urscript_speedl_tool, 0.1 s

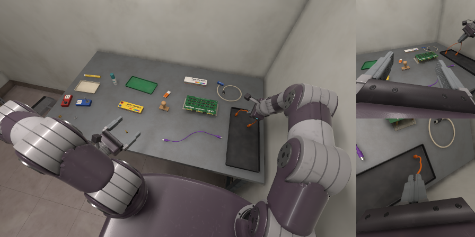R 380 751 523, -2 89 45, 44 -40 80, 3. L -210 645 372, 60 7 80, 78 19 -60, 94. Base. Camera 923, 0 84 54, 100 0 0

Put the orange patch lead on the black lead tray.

speedl(in_tool([-0.050, -0.190, 0.089, 0.12, 0.04, 0.08]), a=5) # right
rq_move(255) # right
speedl(in_tool([0.000, 0.000, 0.000, 0.00, 0.00, 0.00]), a=5) # left
rq_move(0) # left
set_base([0.000, 0.000, 0.00])
